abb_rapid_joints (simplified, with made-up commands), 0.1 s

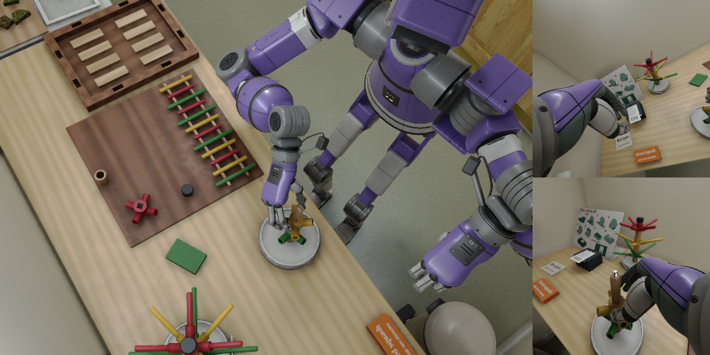R joints 73 26 -50 124 40 -82 75, 460 57 184, -5 53 -85, 99 13 2, 45, tips 15 17 124, 24 76 126, 6 76 125, -10 40 65. L joints 120 59 -40 101 79 -115 33, 451 318 449, 0 0 -100, -100 0 0, 14, tips 15 -32 124, 23 -61 125, 6 -61 125, -10 -40 66. Torso joints 458. Base. Camera 817 237 1266, -32 -25 -92, -72 69 6
T_ROB_R: MoveAbsJ [72.5,25.7,-50.2,123.8,39.9,-81.9,75.1], v10, fine, tool0;
T_ROB_R: g_MoveTo 44.7;
T_ROB_R: Set_thumb [14.6,16.6,124.5];
T_ROB_R: Set_index [23.8,76.2,125.5];
T_ROB_R: Set_middle [6.4,76.4,125.3];
T_ROB_R: Set_ring [-10.0,40.5,65.3];
T_ROB_L: MoveAbsJ [119.7,59.2,-40.0,101.0,78.7,-115.2,32.7], v10, fine, tool0;
T_ROB_L: g_MoveTo 13.7;
T_ROB_L: Set_thumb [14.8,-32.4,124.4];
T_ROB_L: Set_index [23.3,-61.2,125.2];
T_ROB_L: Set_middle [5.9,-61.0,124.9];
T_ROB_L: Set_ring [-9.9,-40.1,66.1];
Set_torso [457.6];
Set_base [0.0,0.0,0.0];

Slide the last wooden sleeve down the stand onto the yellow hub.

T_ROB_R: MoveAbsJ [71.1,30.6,-46.5,126.4,38.8,-83.0,77.1], v300, fine, tool0;
T_ROB_R: g_MoveTo 43.9;
T_ROB_R: Set_thumb [14.6,17.1,124.5];
T_ROB_R: Set_index [23.8,76.3,125.5];
T_ROB_R: Set_middle [6.3,75.8,125.2];
T_ROB_R: Set_ring [-9.9,40.5,65.6];
T_ROB_L: MoveAbsJ [119.8,59.1,-40.0,101.1,78.7,-115.3,32.8], v10, fine, tool0;
T_ROB_L: g_MoveTo 13.9;
T_ROB_L: Set_thumb [14.7,-32.2,124.1];
T_ROB_L: Set_index [23.3,-61.3,125.2];
T_ROB_L: Set_middle [5.9,-61.1,125.0];
T_ROB_L: Set_ring [-9.9,-40.1,66.4];
Set_base [-0.1,0.0,0.0];
